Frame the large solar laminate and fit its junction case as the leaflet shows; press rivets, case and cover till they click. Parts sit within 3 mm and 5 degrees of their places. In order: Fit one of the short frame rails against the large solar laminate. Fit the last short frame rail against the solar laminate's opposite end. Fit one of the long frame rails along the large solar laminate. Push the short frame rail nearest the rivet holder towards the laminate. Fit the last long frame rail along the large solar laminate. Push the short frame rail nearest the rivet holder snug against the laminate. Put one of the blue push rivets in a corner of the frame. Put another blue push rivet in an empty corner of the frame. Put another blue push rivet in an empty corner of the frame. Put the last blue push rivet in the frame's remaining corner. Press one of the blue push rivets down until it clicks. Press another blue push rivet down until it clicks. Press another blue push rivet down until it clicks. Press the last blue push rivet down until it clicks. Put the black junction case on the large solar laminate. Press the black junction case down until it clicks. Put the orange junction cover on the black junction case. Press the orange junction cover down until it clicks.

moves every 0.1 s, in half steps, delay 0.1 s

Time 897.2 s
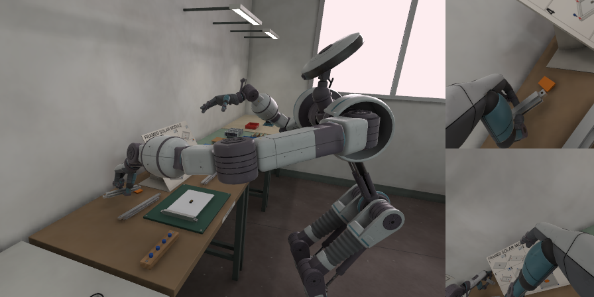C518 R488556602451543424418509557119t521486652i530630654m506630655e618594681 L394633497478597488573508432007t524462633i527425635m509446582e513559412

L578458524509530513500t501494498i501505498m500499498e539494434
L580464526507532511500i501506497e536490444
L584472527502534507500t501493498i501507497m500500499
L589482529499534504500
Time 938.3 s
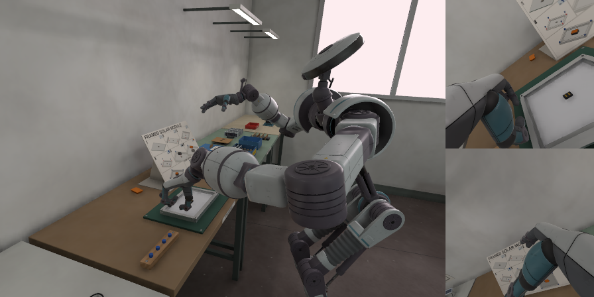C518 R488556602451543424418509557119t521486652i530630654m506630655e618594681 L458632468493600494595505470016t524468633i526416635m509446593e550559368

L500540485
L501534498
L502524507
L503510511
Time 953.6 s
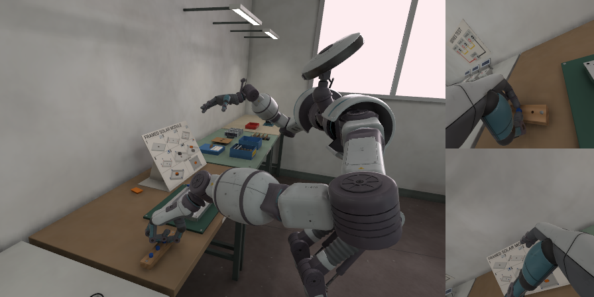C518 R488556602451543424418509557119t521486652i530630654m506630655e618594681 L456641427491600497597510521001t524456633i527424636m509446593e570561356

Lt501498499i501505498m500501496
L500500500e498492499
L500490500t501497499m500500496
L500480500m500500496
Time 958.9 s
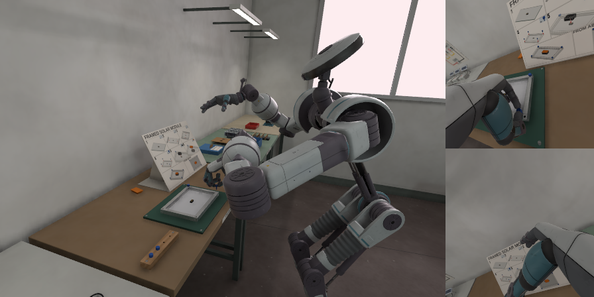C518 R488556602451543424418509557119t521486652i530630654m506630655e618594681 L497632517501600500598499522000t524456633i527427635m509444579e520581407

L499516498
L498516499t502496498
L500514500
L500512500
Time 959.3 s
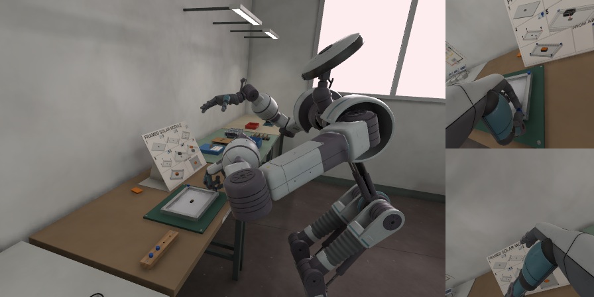C518 R488556602451543424418509557119t521486652i530630654m506630655e618594681 L497635516502600500598499521000t524456633i527427635m509444579e521582406

L500512500
hold
hold
L500500500e498492501
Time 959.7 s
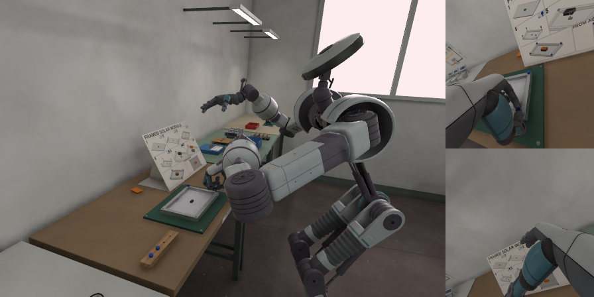C518 R488556602451543424418509557119t521486652i530630654m506630655e618594681 L496636517501600500598499521000t525455632i527427635m509444579e521583406

L502492499
L506494502
L510502503
L508508502
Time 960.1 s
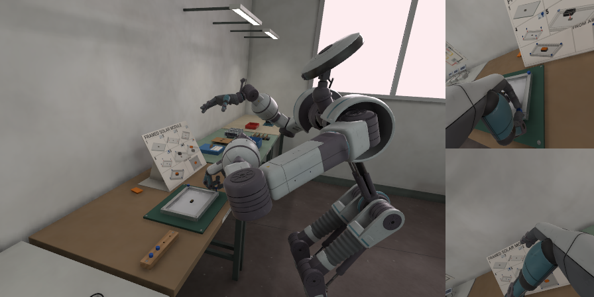C518 R488556602451543424418509557119t521486652i530630654m506630655e618594681 L497635517502600500598499521000t525456633i527427635m509444579e521582406

L502512499
L500510500
hold
L500500500
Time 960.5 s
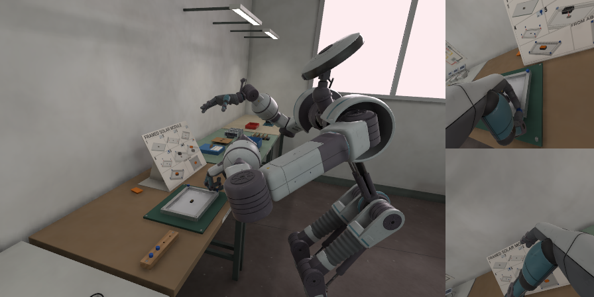C518 R488556602451543424418509557119t521486652i530630654m506630655e618594681 L498637517502600500598499521000t525456633i527427635m509444579e521583407

hold
hold
L500506500
L500512500
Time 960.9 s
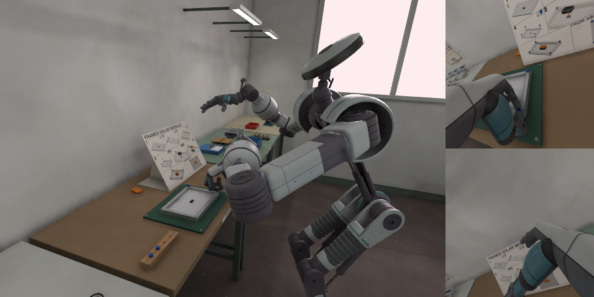C518 R488556602451543424418509557119t521486652i530630654m506630655e618594681 L498637517502600500598499521000t525456633i527427635m509444579e521583407

L500510500
hold
hold
Lt500497499i500503499
Lt500499500i500501500
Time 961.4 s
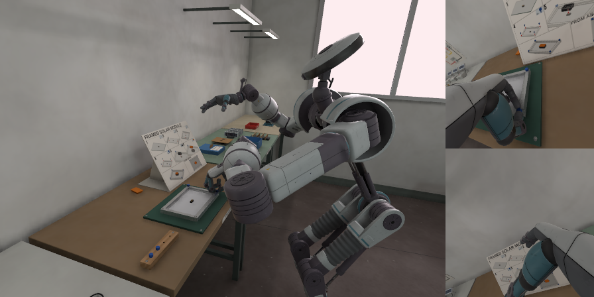C518 R488556602451543424418509557119t521486652i530630654m506630655e618594681 L498638517502600500598499521000t525456633i527427635m509444579e521584407

Lt500501500i500499500
hold
Lt500501500
Lt500501500i500499500
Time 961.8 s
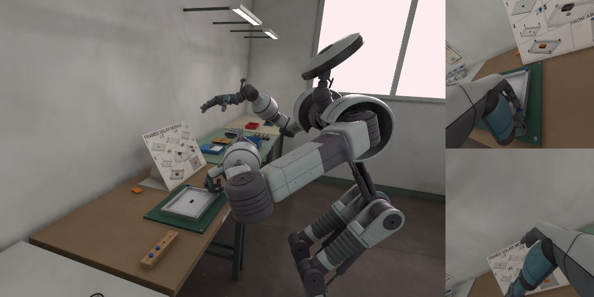C518 R488556602451543424418509557119t521486652i530630654m506630655e618594681 L498638517502600500598499521002t524457633i527425636m509444579e521584407

Lt501503500i500497500
Lt500505500i499495500m500501504
Lm500501508
Lm500502509
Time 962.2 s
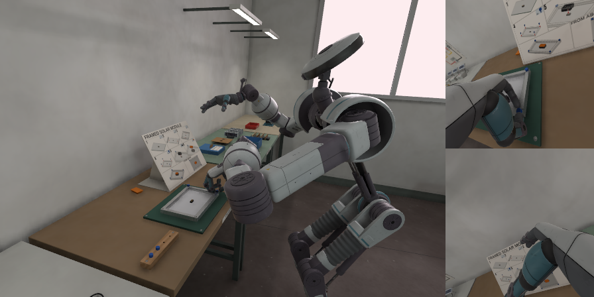C518 R488556602451543424418509557119t521486652i530630654m506630655e618594681 L498638517502600500598499521006t525460633i527422636m509445580e521584407

Lm500500508
Li500500499m500500506
hold
L500490500
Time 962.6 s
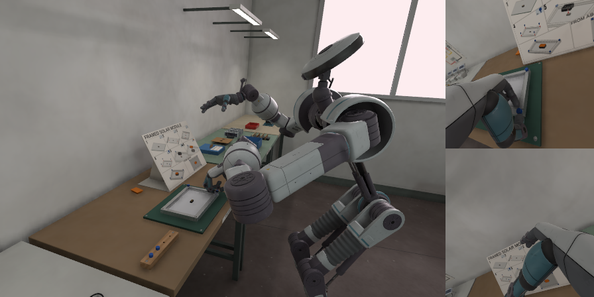C518 R488556602451543424418509557119t521486652i530630654m506630655e618594681 L498638517502600500598499521009t524463633i526420636m509446591e521584407

L499480498
L495472488501500504500e501482490
L490468476502498509500e505474476
L483468453502500515500e523472451
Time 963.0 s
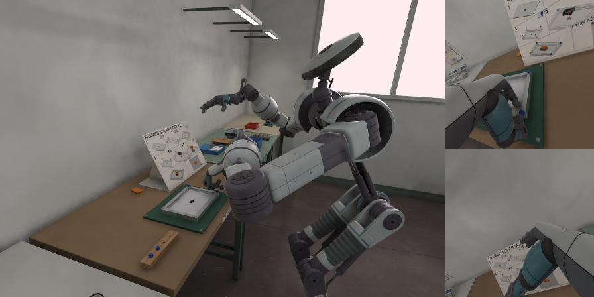C518 R488556602451543424418509557119t521486652i530630654m506630655e618594681 L497635516500600500598500521009t524463633i526420635m509446592e521582406

L475472432504500522500e543474425
L469474417505500526500e559474409
L467474410504500528500e570474406
L465476410503500524500e575472410
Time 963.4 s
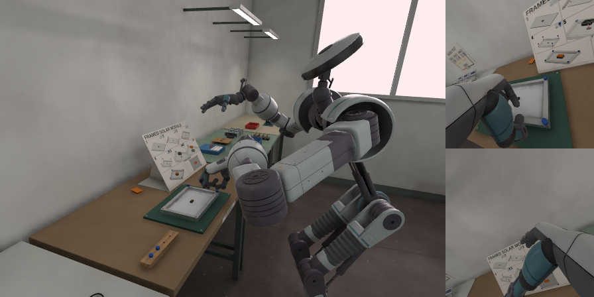C518 R488556602451543424418509557119t521486652i530630654m506630655e618594681 L492628502485599502597514521009t524463633i526420635m509446592e530576391

L463484409501500519500e577474417
L461490409498500514500e577474425
L459494408497500510500e574472435
L457498408496500505500e571474444
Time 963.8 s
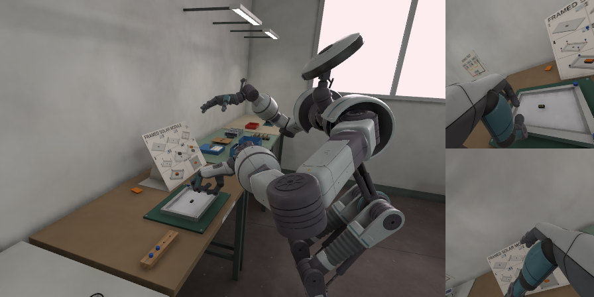C518 R488556602451543424418509557119t521486652i530630654m506630655e618594681 L483624482471596502594528521009t524463633i526420635m509446592e546570373

L457500408495500503500e567474451
L457498408495498503500e560474460
L457500408496498501500e560476462
L457504408495498496500e554478466
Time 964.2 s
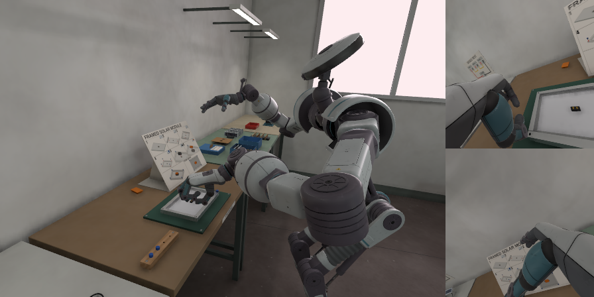C518 R488556602451543424418509557119t521486652i530630654m506630655e618594681 L473624462468595499593531520009t524463633i526420635m509446592e560564362

L457508408495500494500e547480475
L454510409498500491500e540480479
L454512409500498485500e533480481
L456516409501498482500e522484488
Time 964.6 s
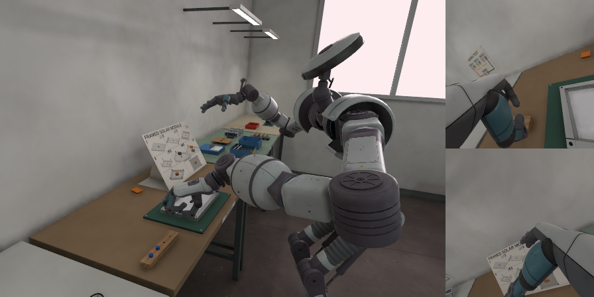C518 R488556602451543424418509557119t521486652i530630654m506630655e618594681 L465625444472596496594529520009t524463633i526420635m509446592e571559356

L457518414501500482500e515486492
L460518425503500482500
L470518441502500486500
L481520465500500492500
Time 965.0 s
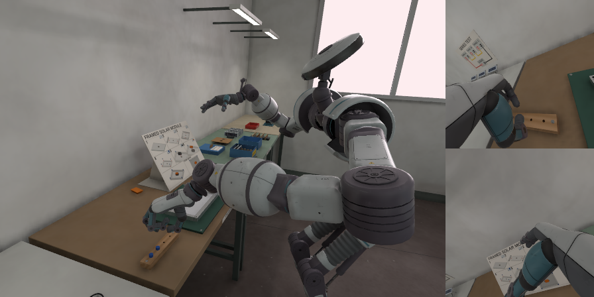C518 R488556602451543424418509557119t521486652i530630654m506630655e618594681 L455629423487599497597513521009t524463633i526420635m509446592e574557354

L494522486
L499516498
L502506501
hold
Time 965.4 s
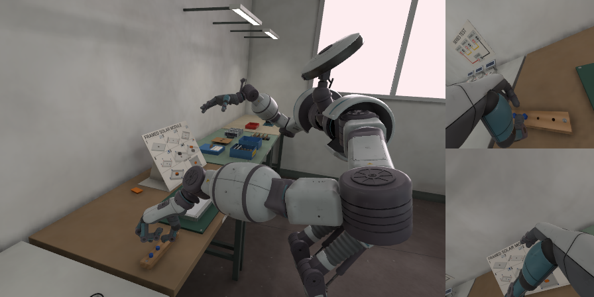C518 R488556602451543424418509557119t521486652i530630654m506630655e618594681 L452633418491600497597509520009t524463633i526420635m509446592e573557355

hold
L500510500
L500520500
L500526500
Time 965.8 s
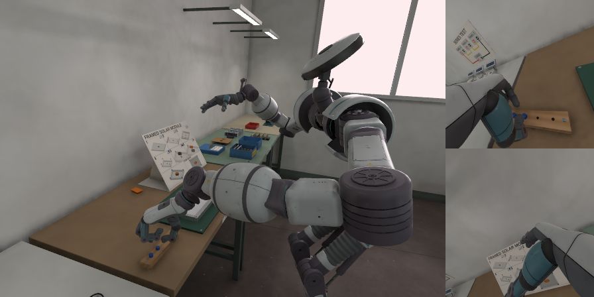C518 R488556602451543424418509557119t521486652i530630654m506630655e618594681 L453634418491600497597509521009t524463633i526420635m509446592e573558355

L500528500
L502526501
L500518500
L500508500
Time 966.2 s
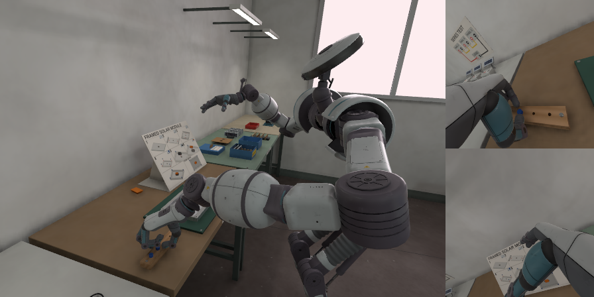C518 R488556602451543424418509557119t521486652i530630654m506630655e618594681 L453640418491600497597509521009t524463633i526420635m509446592e573560355

hold
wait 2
Lt500498501i500503501
Lt500496501i501504501
Li501505500
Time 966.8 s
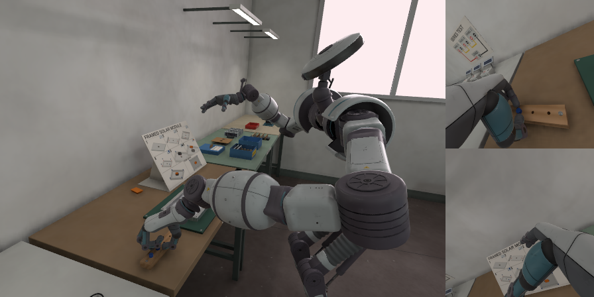C518 R488556602451543424418509557119t521486652i530630654m506630655e618594681 L453641418491600497597509520008t524462633i526421635m509446592e573560355

Li501505500
Lt500498500i500505500
Lt500498500i499500500
Lt500497500
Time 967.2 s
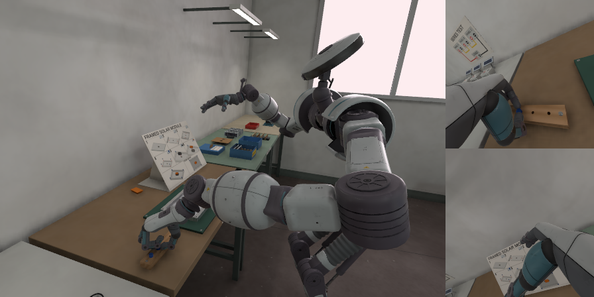C518 R488556602451543424418509557119t521486652i530630654m506630655e618594681 L453641418491600497597510521001t524458633i527427636m509446592e573560355

Lt500501500i500502499
Lt500499499i501506498m500500498
Lt500499499i501507498m500501496
L500496500i501505498
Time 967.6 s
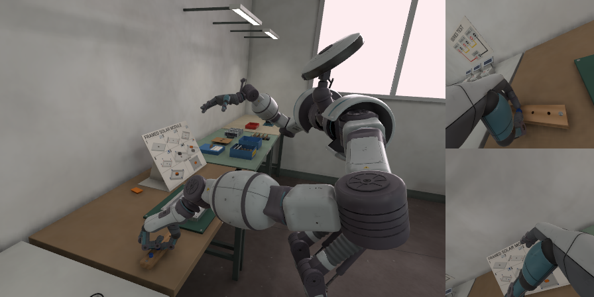C518 R488556602451543424418509557119t521486652i530630654m506630655e618594681 L453641418491600497597510521000t524458632i527428635m509446591e572560355

L500486500t501497499m500500496
L500474500m500500496e501484498
L500464500t501496499i501504499m500500496
L500462508499500504500m500500496
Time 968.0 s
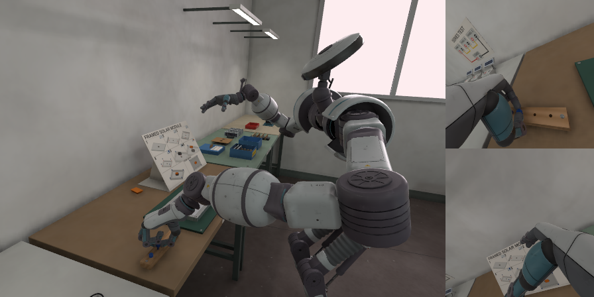C518 R488556602451543424418509557119t521486652i530630654m506630655e618594681 L453637418491600497597510521000t524458633i527429635m509446586e573559355

L499468523497500510500m500500496
L497474539497500518500t500495498m500500496
L495480557497500524500
L493482573496500526500t501495498m500499498
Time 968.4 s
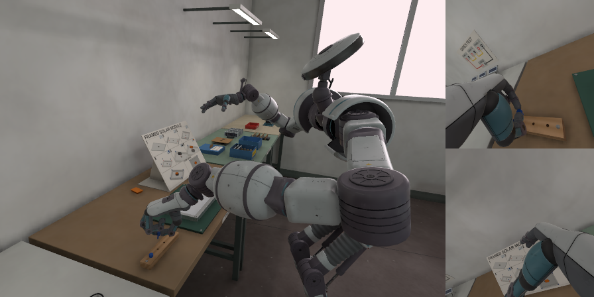C518 R488556602451543424418509557119t521486652i530630654m506630655e618594681 L452630424481598496596520520000t524458633i528429635m509446581e573558355

L490484583497500524500e458520523
L488492588499500516500e445518529
L486498596503502509500i500504498m500498499e436520537
L484500595504502501500e433522542
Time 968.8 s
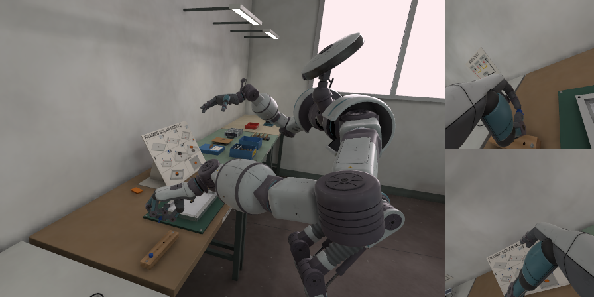C518 R488556602451543424418509557119t521486652i530630654m506630655e618594681 L449627443466594495592534520000t524458633i528429635m509445579e564562359

L482500588504500493500e430512546
L484502581505500485500e431504548
L484502573503500478500e433498549
L483502562502500473500e437494548
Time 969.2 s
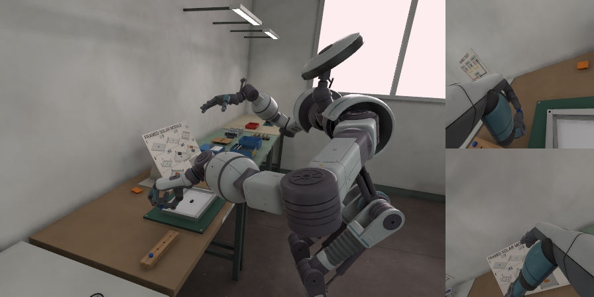C518 R488556602451543424418509557119t521486652i530630654m506630655e618594681 L446627462473596498594527521001t524458633i527429635m509444579e549565369

L484504554501500469500e439488548
L484502547501500469500e446486546
L488502540502500473500e456492541
L492508527501500482500e470496529
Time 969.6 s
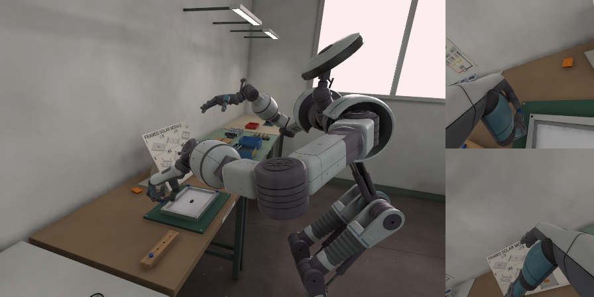C518 R488556602451543424418509557119t521486652i530630654m506630655e618594681 L443628473495600499598505521001t524458633i527429635m509444579e536563380

L496518513
L499518504501500498500
hold
L501502498
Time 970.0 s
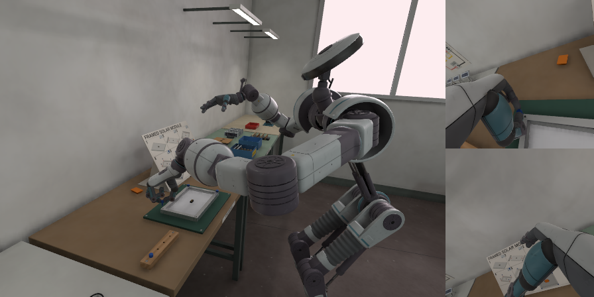C518 R488556602451543424418509557119t521486652i530630654m506630655e618594681 L443632476502600499598499521001t524458633i527429635m509444579e532564385

hold
hold
L500510500
L500520500
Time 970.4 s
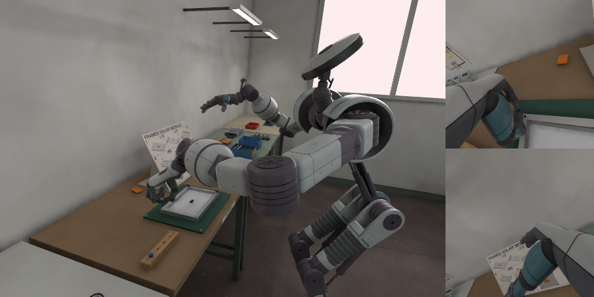C518 R488556602451543424418509557119t521486652i530630654m506630655e618594681 L443632476501600500598499521001t524458633i527429635m509444579e532564384

L500522500
L500518500
L502512501
hold
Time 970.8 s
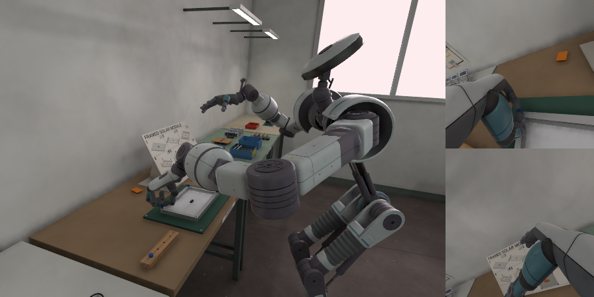C518 R488556602451543424418509557119t521486652i530630654m506630655e618594681 L443636476501600500598499521001t524458633i527429635m509444579e532566385

hold
hold
L501506498
L500512500
L500510500
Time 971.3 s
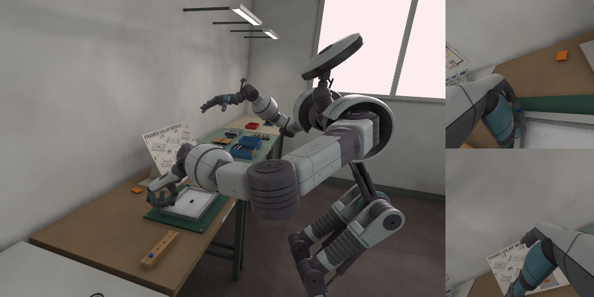C518 R488556602451543424418509557119t521486652i530630654m506630655e618594681 L443637476501600500598499521001t524458633i527429635m509444579e532566385

hold
hold
L500500500
Lt501496498i501503499
Lt500499500i500501500
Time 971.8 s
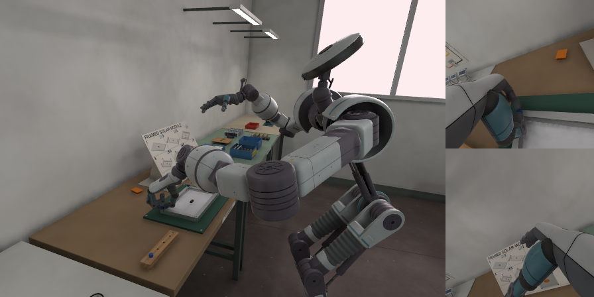C518 R488556602451543424418509557119t521486652i530630654m506630655e618594681 L443638476501600500598499521001t524458633i527429635m509444579e532567385

Lt500501500i500499500
hold
Lt500501500
Lt500501500i500499500
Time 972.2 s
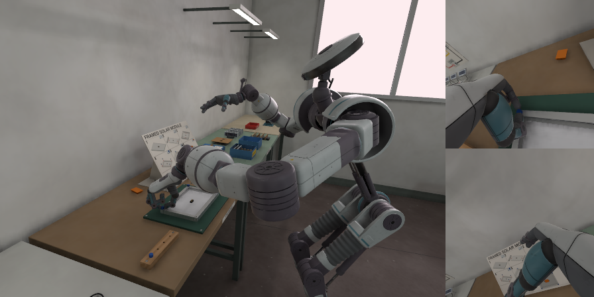C518 R488556602451543424418509557119t521486652i530630654m506630655e618594681 L443638476501600500598499521003t524459633i527428636m509444579e532567385

Lt500503500i499497500
Lt500506500i499492499m500501504
Lt500504500i499494500m500502509
Lt500501500m500502509
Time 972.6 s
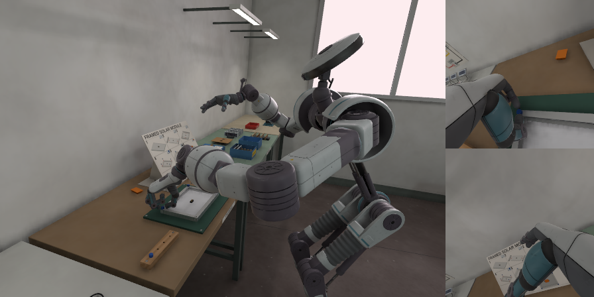C518 R488556602451543424418509557119t521486652i530630654m506630655e618594681 L443638476501600500598499521009t524463633i526423635m509445581e532567385

L500498500i500499500m500501508
L500490500m500500506
L501478498
L502470492501500504500e507482490
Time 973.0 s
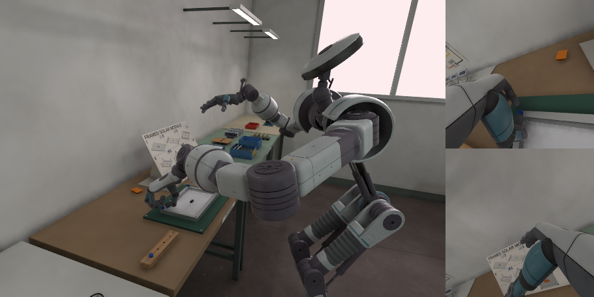C518 R488556602451543424418509557119t521486652i530630654m506630655e618594681 L443637476501600500598499521010t524463633i526421635m509446591e532567385

L503470482499500510500
L509474465498500520500
L514480448498500529500
L513484437498500533500
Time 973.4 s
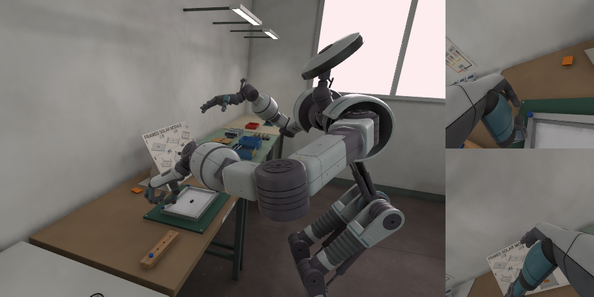C518 R488556602451543424418509557119t521486652i530630654m506630655e618594681 L444630470490599499597510521010t524463633i526421635m509446592e536564380

L513484431498502533500e569500444
L513488422496500526500e571496444
L513492414497500518500e572492449
L512496405495500511500e573488451
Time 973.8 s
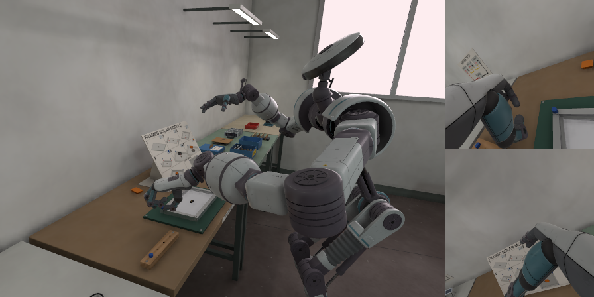C518 R488556602451543424418509557119t521486652i530630654m506630655e618594681 L446627454469595497593531520010t524463633i526421635m509446592e551564368

L510498398494500505500e572482455
L510502397497498497500e566478461
L508504398499498489500
L505506401501500482500
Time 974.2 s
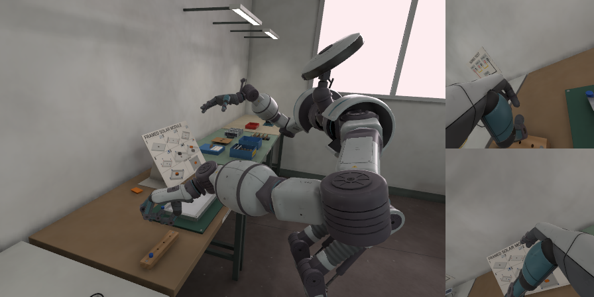C518 R488556602451543424418509557119t521486652i530630654m506630655e618594681 L448627432468594493592533520010t524463633i526421635m509446592e566561358

L503512407504500474500
L501514421504500472500
L500514437506500475500e510482495
L501518463505498485500
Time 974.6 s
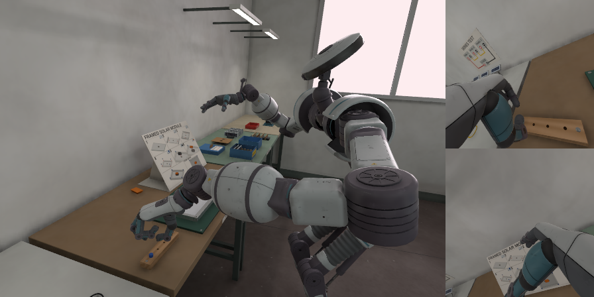C518 R488556602451543424418509557119t521486652i530630654m506630655e618594681 L449630413486599496597515520010t524463633i526421635m509446592e575557354

L501522484502498494500
L501518496
hold
hold
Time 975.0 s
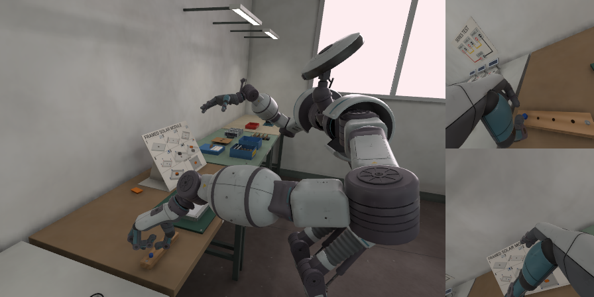C518 R488556602451543424418509557119t521486652i530630654m506630655e618594681 L449633410491600497597509521010t524463633i526421635m509446592e575556354

hold
L501510502
L501522502
L502530501
L500530500
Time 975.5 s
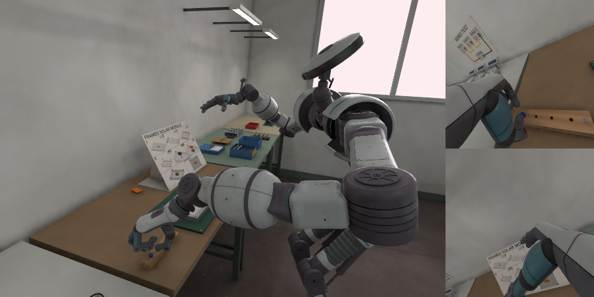C518 R488556602451543424418509557119t521486652i530630654m506630655e618594681 L450636410491600497597510521010t524463633i526421635m509446592e575557354

L500524500
L500518500
L501510498
hold
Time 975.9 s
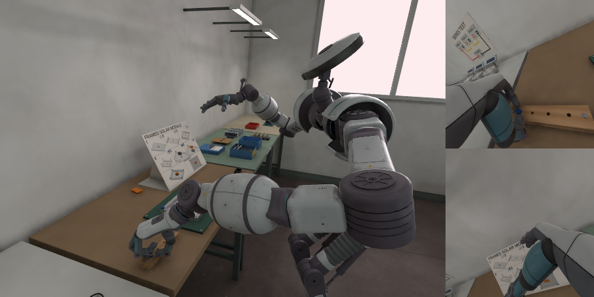C518 R488556602451543424418509557119t521486652i530630654m506630655e618594681 L450641410491600497597510521010t524463633i526421635m509446592e574559354

hold
Lt501500501
Li500502500
Lt500496501i500505500
hold
Li501505500
Lt500497500i500505500
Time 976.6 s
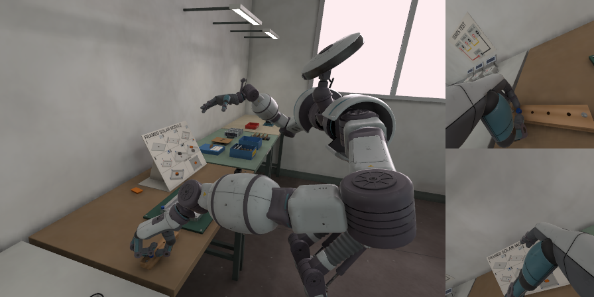C518 R488556602451543424418509557119t521486652i530630654m506630655e618594681 L450641410491600497597509521005t524461633i526424635m509446592e574559354

Li500499500
Lt500497500i500498500
Lt500497501
Lt500497501
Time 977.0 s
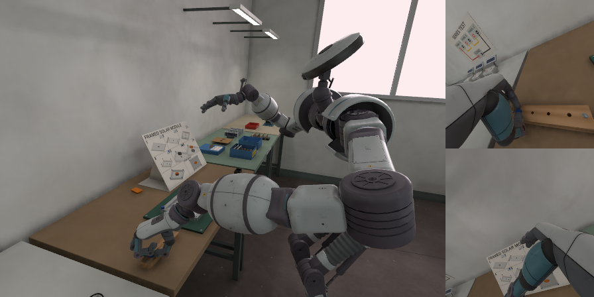C518 R488556602451543424418509557119t521486652i530630654m506630655e618594681 L450641410491600497597509521002t524458633i527425635m509446592e574559354

Lt501497501
Lt501500500i500503499
Lt501499499i501505498m500500497
L500502500t501498499i501505498m500501496
